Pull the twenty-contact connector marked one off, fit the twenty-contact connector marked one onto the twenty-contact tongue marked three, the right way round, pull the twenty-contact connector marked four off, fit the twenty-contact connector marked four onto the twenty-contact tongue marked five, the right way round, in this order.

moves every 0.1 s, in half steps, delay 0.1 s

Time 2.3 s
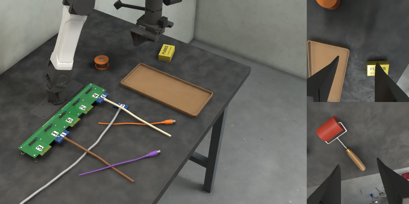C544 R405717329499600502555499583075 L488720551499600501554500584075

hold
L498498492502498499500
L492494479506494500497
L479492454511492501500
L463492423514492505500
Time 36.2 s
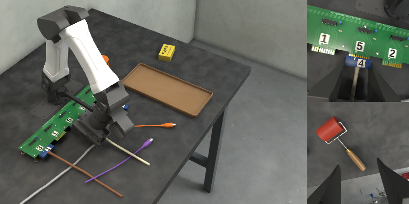C544 R405717329499600502555499583075 L436740464458588523555504583047

L393400586553492558500
L388398575559462557500
L385398574559458557500
L385398574557464557500
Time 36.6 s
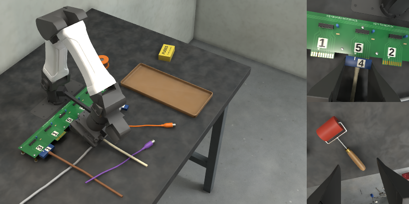C544 R405717329499600502555499583075 L435740465459588525557504582047

L393400582553490558500
L398402591548510558500
L399404593548512558500
L400404591
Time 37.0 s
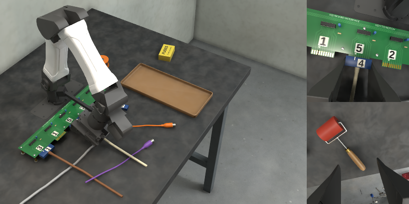C544 R405717329499600502555499583075 L435740465457587523555504584047

L406414581545504552500
L416426566538498544500
L445454542526498528500
L477482516512498513500
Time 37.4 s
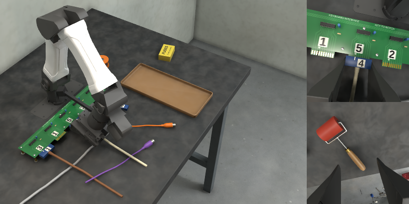C544 R405717329499600502555499583075 L435740465458588523555505583047

L507500496500498500500
L528512480491498490500
L531514477489498489500
hold
L515508488495500495500
L503502497498500501500
L501502498501500502500
hold
hold
L501502498501500502516
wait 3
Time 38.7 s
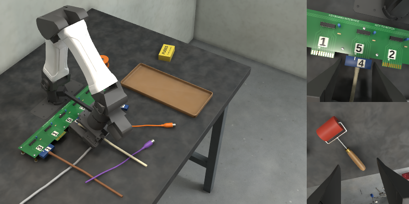C544 R405717329499600502555499583075 L436740464459588522555505584063

L504498499
L508482500503502505500
L517462502508504506500
L533438491507504504500
L546420486506502498505
L547420483500500494500
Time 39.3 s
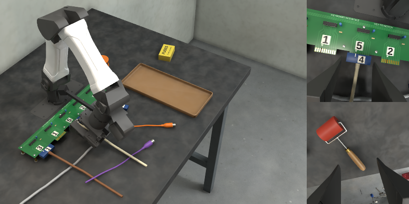C544 R405717329499600502555499583075 L438737463459588523555505583063

L540428487498498486500
L531438492495496483500
L528440490492496477505
L535432483483496467500
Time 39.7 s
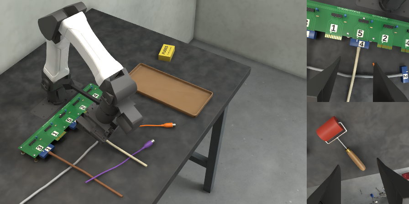C544 R405717329499600502555499583075 L445728459464591520555504583068

L543426474477496461500
L541432475478496462500
L532444479482498470500
L522464488
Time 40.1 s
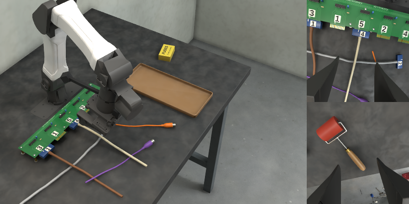C544 R405717329499600502555499583075 L450720455478597510555504584073

hold
L508486498
hold
hold
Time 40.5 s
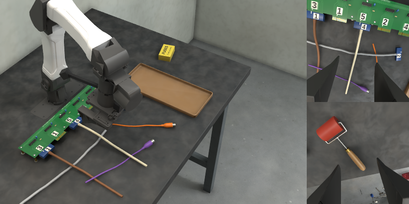C544 R405717329499600502555499583075 L452717454484598506555504584073

hold
hold
hold
hold
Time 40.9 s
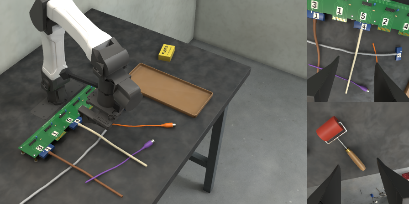C544 R405717329499600502555499583075 L452717454484599506555504584073

hold
hold
hold
